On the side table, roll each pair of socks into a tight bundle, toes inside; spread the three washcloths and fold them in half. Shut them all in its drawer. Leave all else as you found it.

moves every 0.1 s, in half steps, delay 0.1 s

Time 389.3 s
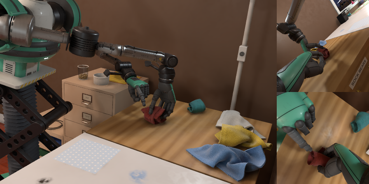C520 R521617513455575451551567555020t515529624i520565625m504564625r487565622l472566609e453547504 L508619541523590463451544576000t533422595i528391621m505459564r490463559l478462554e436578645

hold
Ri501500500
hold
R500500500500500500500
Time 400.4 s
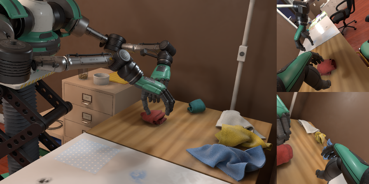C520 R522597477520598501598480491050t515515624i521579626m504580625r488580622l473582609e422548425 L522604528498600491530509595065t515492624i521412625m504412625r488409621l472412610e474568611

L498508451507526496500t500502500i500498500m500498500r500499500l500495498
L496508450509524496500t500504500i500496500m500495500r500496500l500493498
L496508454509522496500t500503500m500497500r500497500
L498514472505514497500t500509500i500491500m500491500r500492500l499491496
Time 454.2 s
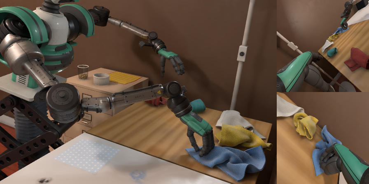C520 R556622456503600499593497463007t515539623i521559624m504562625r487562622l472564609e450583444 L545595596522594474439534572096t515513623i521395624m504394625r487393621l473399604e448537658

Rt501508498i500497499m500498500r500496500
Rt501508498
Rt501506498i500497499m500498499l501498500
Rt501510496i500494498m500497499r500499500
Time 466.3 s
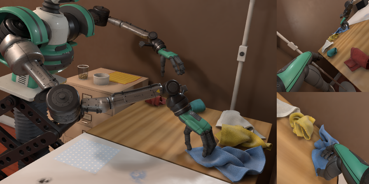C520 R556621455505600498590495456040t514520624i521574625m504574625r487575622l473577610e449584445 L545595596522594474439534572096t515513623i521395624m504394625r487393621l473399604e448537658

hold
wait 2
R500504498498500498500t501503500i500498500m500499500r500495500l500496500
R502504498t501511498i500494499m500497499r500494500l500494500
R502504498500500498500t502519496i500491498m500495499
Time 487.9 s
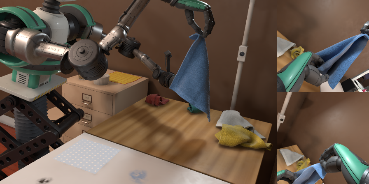C520 R553532486531595498595469492000t515549621i521555625m504554624r487551622l472552610e466551450 L547581490482500402402500518026t515474624i521433626m504433625r488432622l473430609e491569614

hold
hold
hold
hold
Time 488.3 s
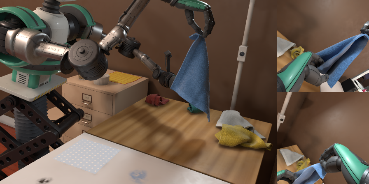C520 R553532486531595498595469492000t515549621i521555625m504554624r487551622l472552610e466551450 L547581490482500402402500518026t515474624i521433626m504433625r488432622l473430609e491569614

hold
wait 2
Lt500497500i500503500m500503500r500503500l500503500
Lt500495500i500506500m500505500r500505500l500505500
Lt500495500m500505500r500505500l500505500
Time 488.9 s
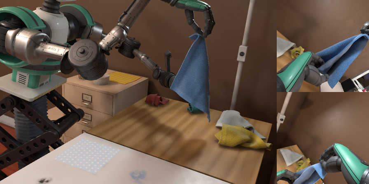C520 R553532486531595498595469492000t515549621i521555625m504554624r487551622l472552610e466551450 L547581490482500402402500518025t515473624i521433626m504434625r488433622l473431609e491569614

Lt500495500i500506500m500505500r500506500l500505500
Lt500495500i500506500m500505500r500506500l500505500
Lt500496500i500506500m500505500r500506500l500505500
Lt500495500i500506500m500505500r500506500l500505500
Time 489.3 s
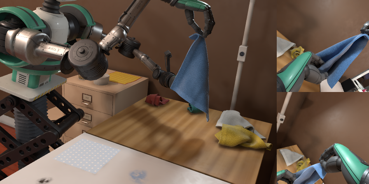C520 R553532486531595498595469492000t515549621i521555625m504554624r487551622l472552610e466551450 L547581490482500402402500518011t515467625i521441626m504440625r488440622l472438609e491569614

Lt500495500i500506500m500505500r500506500l500505500
Lt500495500i500507499m500505500r500506500l500505500
Lt500494500i500507499m500506500r500506500l500505500
Lt500492499i500507498m500506499r500506499l500505500
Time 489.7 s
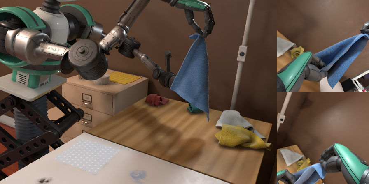C520 R553532486531595498595469492000t515549621i521555625m504554624r487551622l472552610e466551450 L547581490482500402402500518002t515463625i521447626m504446626r488448622l472444609e491569614

Lt500495499i499505499l500505500
Lt500486495i499508497
Lt501478492i498512496m501506497
Lt502472489i498516494m501507496l501501500
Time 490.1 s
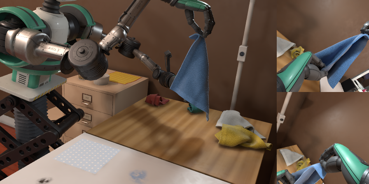C520 R553532486531595498595469492000t515549621i521555625m504554624r487551622l472552610e466551450 L547581490482500402402500518000t515463626i522448626m504449626r488453621l472450609e491569614

hold
hold
hold
hold
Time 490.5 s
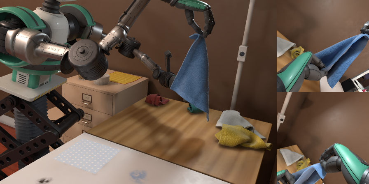C520 R553532486531595498595469492000t515549621i521555625m504554624r487551622l472552610e466551450 L547581490482500402402500518000t515462626i521448626m504449626r488453621l473451609e491569614

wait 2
R491500498500500502500 L501496516509502496500
R483502497498498502500 L503494532518504490500
R479502496498498502500 L502490538524504487500
R479504496501498504500 L501490535524504487500e488494529
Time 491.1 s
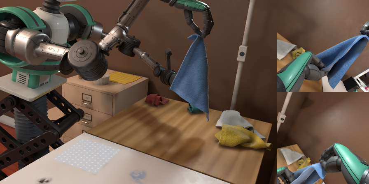C520 R551532486530595497595470493000t515549621i521555625m504554624r487551622l472552610e466552449 L547581494481510402402503519000t515462626i521448626m504449626r488453621l473451609e491565619

R481506496501496504500 L501488533522504487500e485504526
R483508495501496504500 L503490532524504487500e489494525
R481508496 L503488532524506487500e495480524
R481508496499498504500 L500486531522506489500e496474521
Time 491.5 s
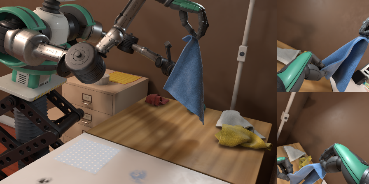C520 R547533485528596499596472495000t515549621i521555625m504554624r487551622l472552610e464554447 L548579502480529406403509523000t515462626i521448626m504449626r488453621l473451609e488564624

R481508496499496504500 L500484529522506489500
R481510496 L502484528524504487500
R481512496500498502500 L501484526524504487500
R481510496501496504500 L501484526524504487500
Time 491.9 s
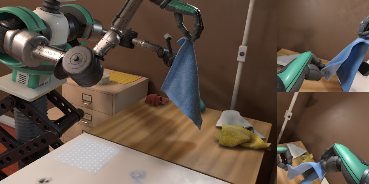C520 R543535484526597499596474497000t515549621i521555625m504554624r487551622l472552610e463555445 L548577508480544412405512528000t515462626i521448626m504449626r488453621l473451609e488560627

R481512496 L501482524524506487500
R481514496501498504500e489508486 L499482523522506487500
R481514498501498504500 L498480521522506487500
R481514496499496504500 L498480521524504489500
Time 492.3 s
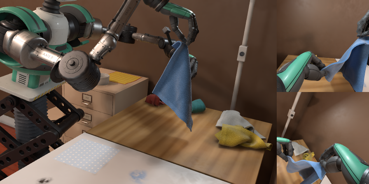C520 R539538483524597500597476498000t515549621i521555625m504554624r487551622l472552610e461558443 L548574513482560422407516534000t515462625i521448626m504449626r488453621l473451609e487555630

R481516496 L500480518524504489500
R481514496500496502500 L499480516524504487500
R483516495501496504500 L497478515524506487500
R481516496 L495478515524506487500
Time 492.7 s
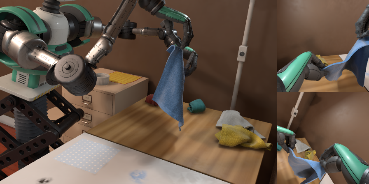C520 R535542482522598500598478501000t515549621i521555625m504554624r487551622l472552610e459560441 L548571518486574434410518540000t515462625i521448626m504449626r488453621l473451609e487550630

R481518498501498504500 L495478513522506487500
R481518498499498504500 L496478511522504489500
R481518496499496504500 L495476507524504489500
R481518496 L493476508524504487500
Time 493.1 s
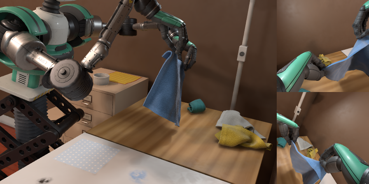C520 R530546482519598500598481503000t515549621i521555625m504554624r487551622l472552610e456564438 L547566522491586451413518547000t515462625i521448626m504449626r488453621l473451609e489544629

R481518496500498502500 L493476506524506487500
R481520496501498504500 L493476504524506487500
R483520495501496504500 L492476502524504487500e507470486
R483522495501496504500 L489478498522504489500
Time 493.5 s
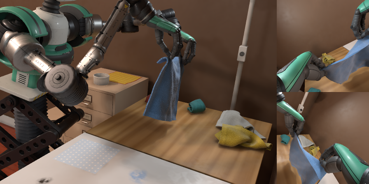C520 R526551481517599501598483505000t515549621i521555625m504554624r487551622l472552610e453568436 L546561524499594467417518553000t515462625i521448626m504449626r488453621l473451609e490539627

R481522496 L489476496522506489500
R481522496500498502500 L489476496524506487500
R481520496499496504500 L489476494524504487500
R483520495 L488478492522504487500
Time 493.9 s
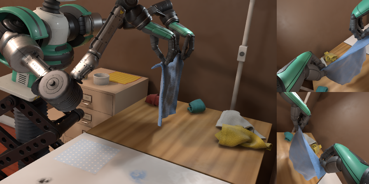C520 R522556480515599501599485507000t515549621i521555625m504554624r487551622l472552610e449571434 L544557524507598483421515559000t515461625i521448626m504449626r488453621l473451609e492534622

R489512498500498502500 L491486496513502493500
L496494499
hold
L500500500500500500500
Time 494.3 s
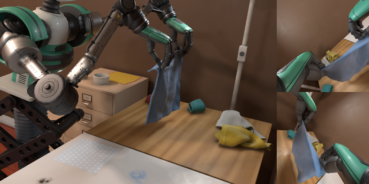C520 R520558479514599501599486509000t515549621i521555625m504554624r487551622l472552610e448572433 L543554523511599491422514561000t515461625i521448626m504449626r488453621l473451609e493532620

L500500500
hold
L500498500
hold
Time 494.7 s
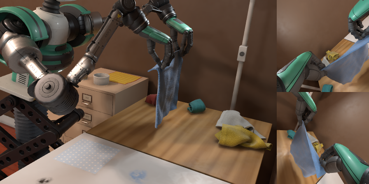C520 R521558479514599501599486509000t515549621i521555625m504554624r487551622l472552610e448572433 L543555523511599491422514561000t515461625i521448626m504449626r488453621l473451609e493532620

hold
hold
hold
hold
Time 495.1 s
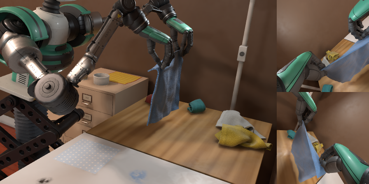C520 R521558480514599501599486509000t515549621i521555625m504554624r487551622l472552610e448572433 L543554523511599491422514561000t515461625i521448626m504449626r488453621l473451609e493532620

hold
hold
hold
hold
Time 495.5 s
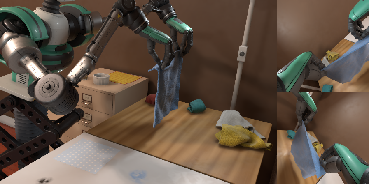C520 R521558480514599501599486509000t515549621i521555625m504554624r487551622l472552610e448572433 L543554523511599491422514561000t515461625i521448626m504449626r488453621l473451609e493532620

hold
hold
hold
hold
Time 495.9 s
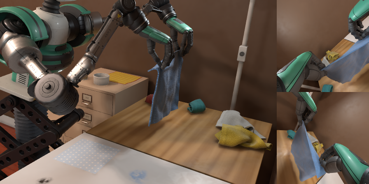C520 R521558480514599501599486509000t515549621i521555625m504554624r487551622l472552610e448572433 L543554523511599491422514561000t515461625i521448626m504449626r488453621l473451609e493532620

hold
hold
hold
hold
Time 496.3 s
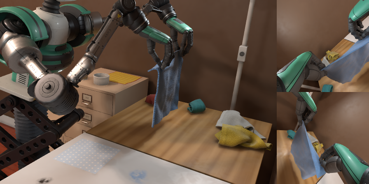C520 R521558480514599501599486509000t515549621i521555625m504554624r487551622l472552610e448572433 L543554523511599491422514561000t515461625i521448626m504449626r488453621l473451609e493532620

hold
hold
hold
hold
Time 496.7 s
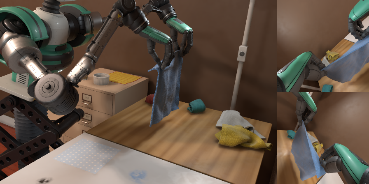C520 R521558480514599501599486509000t515549621i521555625m504554624r487551622l472552610e448572433 L543554523511599491422514561000t515461625i521448626m504449626r488453621l473451609e493532620

hold
hold
hold
hold
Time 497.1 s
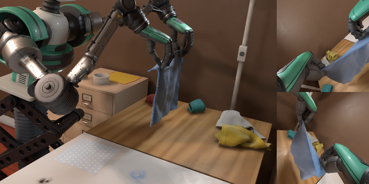C520 R521558480514599501599486509000t515549621i521555625m504554624r487551622l472552610e448572433 L543554523511599491422514561000t515461625i521448626m504449626r488453621l473451609e493532620

hold
hold
hold
hold
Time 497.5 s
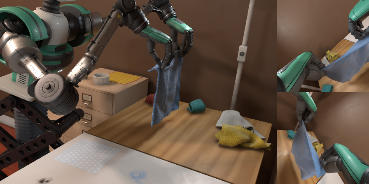C520 R521558480514599501599486509000t515549621i521555625m504554624r487551622l472552610e448572433 L543554523511599491422514561000t515461625i521448626m504449626r488453621l473451609e493532620

hold
hold
hold
hold
R520508488 L522508487
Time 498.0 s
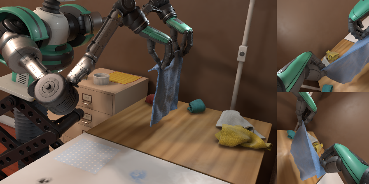C520 R521558480514599501599486509000t515549621i521555625m504554624r487551622l472552610e448572433 L543554523511599491422514561000t515461625i521448626m504449626r488453621l473451609e493532620

R540516475 L544516474
R551520469 L553522469
R551520469 L553522469e516502460
R549518471 L551520471e514502460
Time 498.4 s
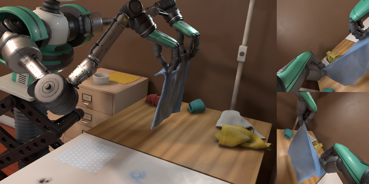C520 R529561474513599502599487509000t515549621i521555625m504554624r487551622l472552610e448572434 L552558518510599491422513561000t515461625i521448626m504449626r488453621l473451609e496533612

R549516471 L551516471e515504454
R549516471 L551518471500500498500e513506454
R544520474 L548520474
R514528491 L516528490499500496500
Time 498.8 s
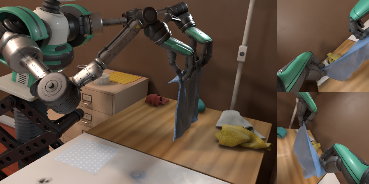C520 R538564469513599502599487509000t515549621i521555625m504554624r487551622l472552610e449572435 L562562512510599491422513561000t515461625i521448626m504449626r488453621l473451609e499534605

R482532510 L482534510497500496500
R465536520 L464536522495500495500
R464536522 L462534522
R464540522 L464540522497500496500
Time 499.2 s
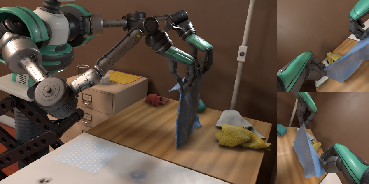C520 R536572470514599501599486509000t515549621i521555625m504554624r487551622l472552610e445577434 L560570513513599489422517561000t515461625i521448626m504449626r488453621l473451609e498539610

R463542520500502502500 L464542522497500495500
R463542520 L462544522495500495500
R464540522 L460542523495500495500
R464540522500500502500 L460542523495500495500e482514539
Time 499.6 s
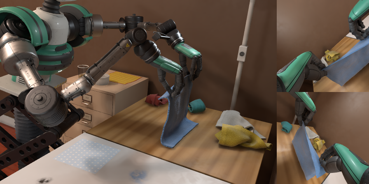C520 R530580474513599501599486508000t515549621i521555625m504554624r487551622l472552610e440582432 L554578517517598487423521560000t515461625i521448626m504449626r488453621l473451609e495542617

R462542522501502504500 L461542520495502495500
R461542520499502504500 L462542522497502495500
R463542520499502504500 L462544522497500495500
R464540522e470512494 L462542522495500495500
